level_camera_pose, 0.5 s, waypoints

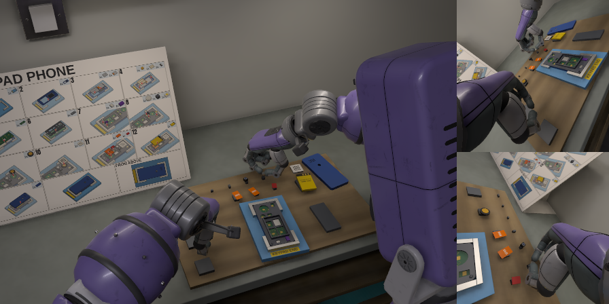R 82 741 830, 0 100 0, -87 1 49, 0, tips 17 36 106, 19 56 108, 7 44 71, -10 40 63. L -38 717 606, 0 100 0, -16 0 -99, 0, tips 18 -37 106, 19 -58 108, 7 -44 74, -10 -40 66. Base. Camera 761, 0 63 78, 100 0 0
R521685457500600500413501549000t500500500i500500500m500500500r500500500 L490679402500600500484500401000t500500500i500500500m500500500r500500500 B500500500

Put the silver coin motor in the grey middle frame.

R521680445502600500402502519000t500502499i500500499 L490679401500600500483500401000m500500499 B501501500
